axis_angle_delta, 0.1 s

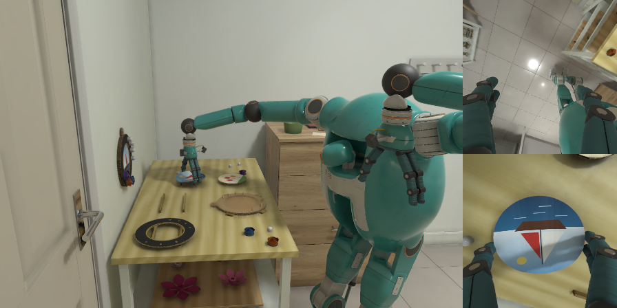R 416 -671 38, 1 0 -100, -8 100 0, 126, tips 0 -78 144, 12 76 146, -12 77 145. L 307 321 314, -1 0 -100, 0 -100 0, 126, tips 0 75 145, 12 -74 147, -12 -74 147. Base. Camera 975 855 619, -43 -86 -28, -89 45 0

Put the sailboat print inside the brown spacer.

right position: -0.7 2.3 2.7; rotation: 0.00 0.00 -1.00 2.0; thumb: 0.0 0.3 0.2; index: 0.0 -0.2 0.1; middle: 0.0 -0.1 0.1
left position: 0.0 0.0 0.0
base: 0.0 0.0 0.0
